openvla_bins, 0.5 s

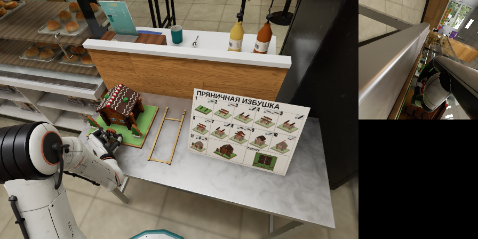R -325 64 984, 24 -58 78, -97 -15 19, 5, tips 24 48 154, 25 83 157, 9 64 90, -14 61 80, -31 59 73. Base. Camera 837, -9 -60 -80

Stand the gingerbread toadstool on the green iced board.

128 128 128 128 128 128 15 127 122 129 127 135 131 128 128 128 128 128 129 128 128 128 128 128 128
